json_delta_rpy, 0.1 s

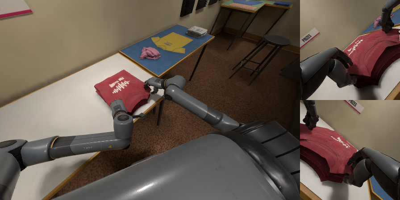R 538 -176 89, 29 20 -94, 79 51 35, 34, tips 17 21 124, 26 72 124, 6 72 125, -15 72 121. L 451 30 96, 35 5 -93, -92 -14 -36, 35, tips 17 -21 123, 26 -72 124, 6 -73 124, -15 -72 121. Base. Head -20 55. Camera 118 -25 609, 54 -20 -82, -34 -94 0

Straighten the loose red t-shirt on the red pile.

{"right": {"position": {"x": -1.2, "y": -0.6, "z": 1.9}, "grip": 0.36}, "left": {"position": {"x": -2.1, "y": -0.3, "z": 2.9}}}
